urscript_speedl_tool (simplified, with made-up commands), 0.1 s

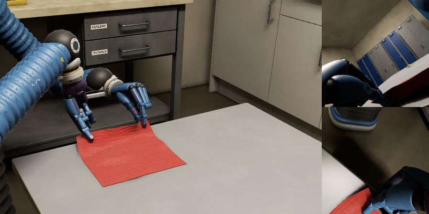R -167 535 991, 47 70 -53, -21 68 70, 0, tips 15 32 144, 15 45 144, 6 37 68, -9 35 59. L -34 534 1076, 46 60 -66, -52 78 34, 0, tips 17 -32 144, 15 -43 143, 6 -37 68, -10 -36 59. Camera 560, 1 41 91, 100 -3 0

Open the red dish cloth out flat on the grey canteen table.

right: speedl(in_tool([-0.001, -0.012, -0.002, 0.00, 0.00, 0.00]), a=5)
right: rq_move(220)
right: set_thumb([-0.005, -0.147, 0.001])
right: set_index([-0.014, 0.168, 0.029])
right: set_middle([-0.001, -0.011, 0.049])
right: set_ring([0.000, -0.008, 0.034])
left: speedl(in_tool([-0.003, -0.012, -0.012, 0.00, 0.00, 0.00]), a=5)
left: rq_move(220)
left: set_thumb([-0.005, 0.150, -0.003])
left: set_index([-0.011, -0.142, 0.019])
left: set_middle([0.000, 0.012, 0.045])
left: set_ring([-0.004, 0.003, 0.019])
